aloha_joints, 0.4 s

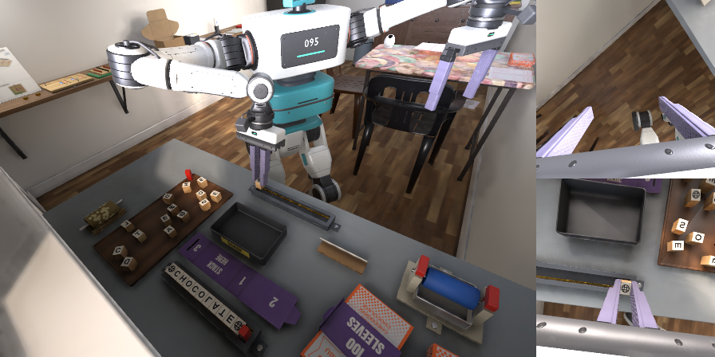R joints 113 62 -118 132 -96 83 128, 356 -283 58, 9 -15 -98, -86 -51 0, 19. L joints 119 42 -102 90 -69 98 -133, 481 229 228, 0 0 -100, 0 -100 0, 128. Torso joints 281. Camera 873 -435 526, -71 25 -66, 39 92 -8
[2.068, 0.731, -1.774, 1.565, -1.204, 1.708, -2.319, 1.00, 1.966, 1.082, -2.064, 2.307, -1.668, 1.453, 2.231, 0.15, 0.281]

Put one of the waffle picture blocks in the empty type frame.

[2.069, 0.731, -1.774, 1.565, -1.204, 1.708, -2.319, 1.00, 1.933, 1.083, -2.079, 2.300, -1.709, 1.429, 2.233, 0.08, 0.281]
